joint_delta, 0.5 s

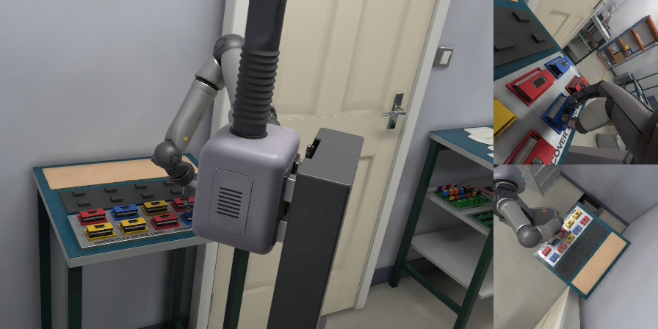R joints 138 50 -4 132 89 69 11, 241 -328 895, 0 -1 -100, -70 -71 0, 22, tips 13 22 103, 20 58 104, 5 56 104, -9 34 54. Torso joints 834. Base. Camera -163 882 1626, 21 -89 -41, -95 -28 13

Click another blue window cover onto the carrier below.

R518501489505509499488501t500500501i500499501m500500500r500500500 B500500500
